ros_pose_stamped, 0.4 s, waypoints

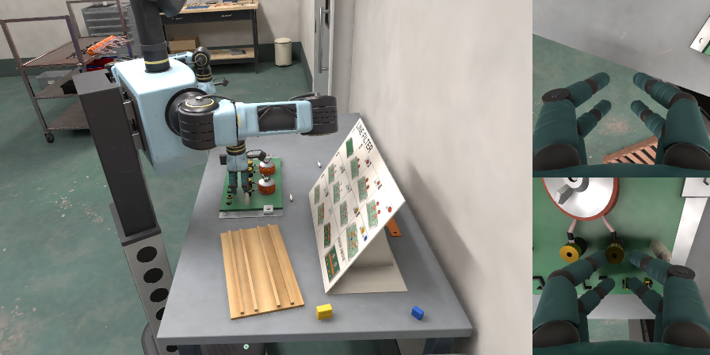R 226 -24 48, 1 0 -100, -48 -88 0, 20, tips 18 -21 133, 19 16 131, -19 15 131, -19 -16 131. L 298 404 148, 0 0 -100, -16 -99 0, 25, tips 19 20 131, 19 -20 131, -19 -20 131, -19 20 131. Base. Camera -152 -980 713, 38 76 -53, 88 -47 -6
right_pose: {position: {x: 0.2260, y: -0.0237, z: 0.0485}, orientation: {x: -0.969, y: 0.247, z: -0.003, w: 0.001}}
right_gripper: {position: 0.0204}
right_thumb: {thumb_x: 0.0177, thumb_y: -0.0210, thumb_z: 0.1325}
right_index: {index_x: 0.0186, index_y: 0.0156, index_z: 0.1310}
right_middle: {middle_x: -0.0186, middle_y: 0.0151, middle_z: 0.1310}
right_ring: {ring_x: -0.0186, ring_y: -0.0156, ring_z: 0.1308}
left_pose: {position: {x: 0.2976, y: 0.4041, z: 0.1485}, orientation: {x: 0.997, y: -0.080, z: -0.002, w: 0.001}}
left_gripper: {position: 0.0246}
left_thumb: {thumb_x: 0.0186, thumb_y: 0.0204, thumb_z: 0.1314}
left_index: {index_x: 0.0186, index_y: -0.0204, index_z: 0.1310}
left_middle: {middle_x: -0.0186, middle_y: -0.0201, middle_z: 0.1311}
left_ring: {ring_x: -0.0186, ring_y: 0.0200, ring_z: 0.1309}
base: {forward: 0.0000, left: 0.0000, turn_left: 0.000}

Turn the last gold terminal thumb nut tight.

right_pose: {position: {x: 0.2232, y: -0.0062, z: 0.0470}, orientation: {x: -0.968, y: 0.251, z: -0.003, w: -0.002}}
right_gripper: {position: 0.0143}
right_thumb: {thumb_x: 0.0185, thumb_y: -0.0162, thumb_z: 0.1312}
right_index: {index_x: 0.0186, index_y: 0.0155, index_z: 0.1307}
right_middle: {middle_x: -0.0186, middle_y: 0.0159, middle_z: 0.1310}
right_ring: {ring_x: -0.0186, ring_y: -0.0160, ring_z: 0.1309}
left_pose: {position: {x: 0.2994, y: 0.4018, z: 0.1489}, orientation: {x: 0.997, y: -0.079, z: 0.000, w: -0.003}}
left_index: {index_x: 0.0186, index_y: -0.0202, index_z: 0.1310}
left_middle: {middle_x: -0.0186, middle_y: -0.0198, middle_z: 0.1303}
left_ring: {ring_x: -0.0186, ring_y: 0.0197, ring_z: 0.1307}
base: {forward: 0.0001, left: 0.0000, turn_left: 0.000}
